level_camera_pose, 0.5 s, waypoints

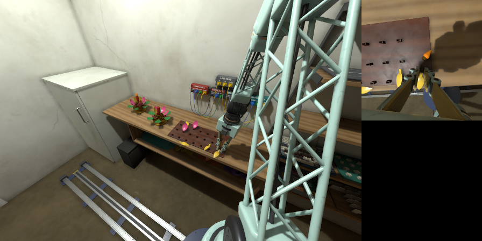R 275 647 553, -4 100 3, 74 5 -67, 16. Base. Head -20 37. Camera 682, 0 60 80, 100 0 0
R569662388496600503574505433016 B500500500 E500500

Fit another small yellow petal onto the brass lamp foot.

R569663388495600504574506433008
